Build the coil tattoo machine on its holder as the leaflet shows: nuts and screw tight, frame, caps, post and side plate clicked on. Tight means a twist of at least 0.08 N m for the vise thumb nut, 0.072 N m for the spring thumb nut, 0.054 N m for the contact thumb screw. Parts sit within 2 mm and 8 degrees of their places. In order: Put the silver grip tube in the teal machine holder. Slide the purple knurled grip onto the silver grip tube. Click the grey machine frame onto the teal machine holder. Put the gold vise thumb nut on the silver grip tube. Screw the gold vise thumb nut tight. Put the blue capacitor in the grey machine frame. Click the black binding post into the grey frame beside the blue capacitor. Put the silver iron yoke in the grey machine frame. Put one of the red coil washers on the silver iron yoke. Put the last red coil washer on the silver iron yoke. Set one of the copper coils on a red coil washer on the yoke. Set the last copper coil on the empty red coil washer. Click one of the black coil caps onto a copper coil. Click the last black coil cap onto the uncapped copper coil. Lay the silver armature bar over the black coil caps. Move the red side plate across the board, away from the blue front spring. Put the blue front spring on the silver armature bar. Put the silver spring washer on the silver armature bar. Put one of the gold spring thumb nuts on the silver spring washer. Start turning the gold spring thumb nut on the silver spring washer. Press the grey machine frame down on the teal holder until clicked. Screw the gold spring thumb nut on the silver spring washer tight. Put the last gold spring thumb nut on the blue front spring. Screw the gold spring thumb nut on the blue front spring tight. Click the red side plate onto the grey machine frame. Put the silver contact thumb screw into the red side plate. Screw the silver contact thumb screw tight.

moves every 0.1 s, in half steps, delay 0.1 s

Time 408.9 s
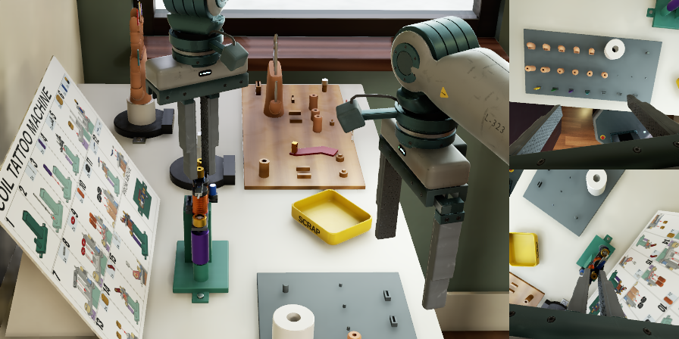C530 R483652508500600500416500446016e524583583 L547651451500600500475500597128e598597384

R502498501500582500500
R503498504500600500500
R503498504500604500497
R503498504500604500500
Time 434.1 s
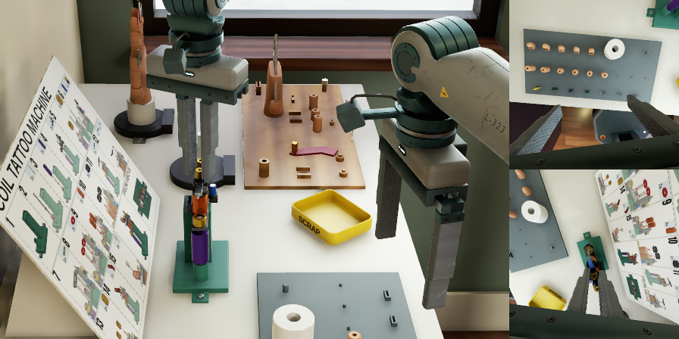C530 R483652507500600500405500532017e524584582 L547651451500600500475500597128e598597384

R503496504500382500500
R503498504500382500500e501494498
R502498501500394500500
R502498501500462500500
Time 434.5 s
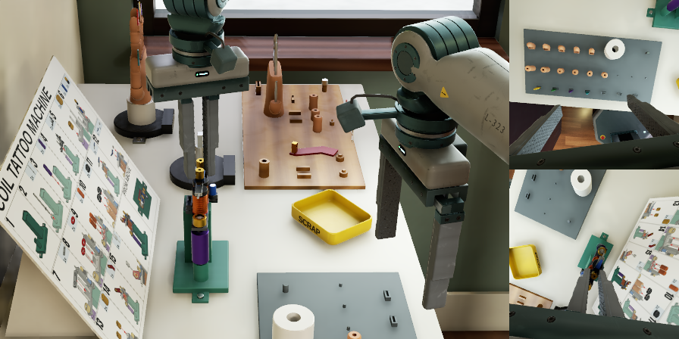C530 R483652508500600500408500461017e524583583 L547651451500600500475500597128e598597384

R502498501500540500493
R503498504500594500500
R503498504499614502500e500504496
R501498503499618502500
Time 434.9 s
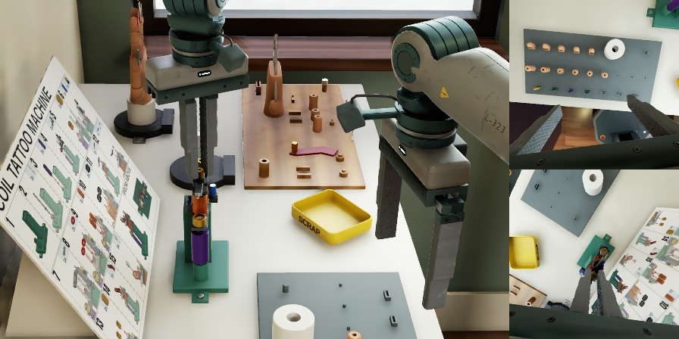C530 R483652508500600501407500464012e524583583 L547651451500600500475500597128e598597384

R502498501500618500500
R502498501500618500500
R502498501500606500500e502506492
R502498501500538500500
